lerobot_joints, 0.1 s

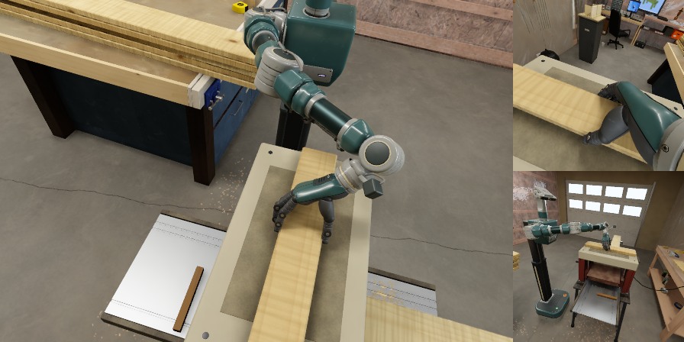R joints 101 -15 -102 36 -113 106 -35, 693 64 401, 42 -3 -91, -6 -100 1, 84, tips 16 -2 125, 21 97 125, 4 97 125, -13 97 121, -28 101 104. Torso joints 803. Camera 1073 9 1003, -65 -9 -75, -21 98 6
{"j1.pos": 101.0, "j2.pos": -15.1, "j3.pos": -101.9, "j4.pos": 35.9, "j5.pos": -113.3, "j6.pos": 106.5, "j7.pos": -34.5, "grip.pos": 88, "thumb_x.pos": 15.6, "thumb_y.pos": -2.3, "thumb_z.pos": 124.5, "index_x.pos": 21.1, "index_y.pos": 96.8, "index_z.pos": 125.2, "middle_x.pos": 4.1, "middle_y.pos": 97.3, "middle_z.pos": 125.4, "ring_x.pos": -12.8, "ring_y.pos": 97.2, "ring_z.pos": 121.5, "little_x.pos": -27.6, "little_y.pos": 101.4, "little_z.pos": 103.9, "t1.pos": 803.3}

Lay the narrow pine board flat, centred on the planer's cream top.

{"j1.pos": 100.8, "j2.pos": -15.0, "j3.pos": -101.9, "j4.pos": 36.0, "j5.pos": -113.4, "j6.pos": 106.1, "j7.pos": -34.2, "grip.pos": 74, "thumb_x.pos": 16.1, "thumb_y.pos": 4.2, "thumb_z.pos": 125.0, "index_x.pos": 21.2, "index_y.pos": 93.8, "index_z.pos": 125.7, "middle_x.pos": 4.1, "middle_y.pos": 95.8, "middle_z.pos": 125.4, "ring_x.pos": -12.7, "ring_y.pos": 96.7, "ring_z.pos": 121.5, "little_x.pos": -28.4, "little_y.pos": 99.7, "little_z.pos": 105.2, "t1.pos": 803.4}
